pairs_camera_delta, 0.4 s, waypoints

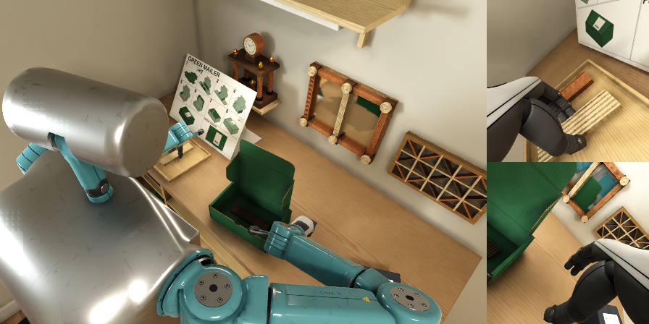R 154 226 943, 6 63 77, 64 -62 46, 68, tips 15 5 124, 21 88 125, 4 88 126. L -281 -42 1386, 2 64 76, 68 55 -48, 31, tips 15 -20 124, 21 -65 125, 4 -66 125. Base. Camera 1000, 0 -69 -73

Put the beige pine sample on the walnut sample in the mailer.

R: position x=+0 y=+0 z=+0 grip=+1 thumb thumb_x=+0 thumb_y=+0 thumb_z=+0 index index_x=+0 index_y=+0 index_z=+0 middle middle_x=+0 middle_y=-1 middle_z=+0 | L: position x=+0 y=-11 z=-12 rotation rx=+0.3 ry=-0.2 rz=+0.4 grip=-15 thumb thumb_x=+2 thumb_y=-21 thumb_z=-5 index index_x=-1 index_y=+13 index_z=-4 middle middle_x=+0 middle_y=+6 middle_z=-2
